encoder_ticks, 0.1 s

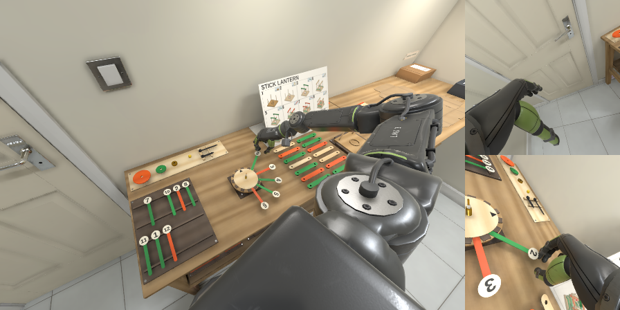R joints 73 89 -107 86 136 -24 -62, 404 -517 30, 6 2 -100, 92 38 6, 18, tips 15 31 124, 23 63 126, 6 63 125, -10 40 66, -21 39 59. L joints -24 73 69 113 86 -100 8, 324 492 345, 0 0 -100, -100 0 0, 96, tips 15 12 123, 21 -106 124, 4 -106 125, -13 -107 122, -28 -104 102. Torso joints 445. Base. Head -41 48. Camera 81 -53 606, 50 -44 -74, -66 -75 0
2873,3063,830,3026,3596,1773,1347,18,15,31,124,23,63,126,6,63,125,-10,40,66,-21,39,59,1773,2884,2836,3339,3022,915,2139,96,15,12,123,21,-106,124,4,-106,125,-13,-107,122,-28,-104,102,445,0,0,2048,1581,2593

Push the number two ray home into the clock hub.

2864,3084,825,3050,3587,1799,1366,18,15,30,124,23,64,126,6,64,125,-10,40,66,-21,39,60,1773,2883,2836,3339,3022,914,2139,96,15,12,123,21,-106,124,4,-106,125,-13,-107,122,-28,-104,102,445,0,0,2048,1581,2593
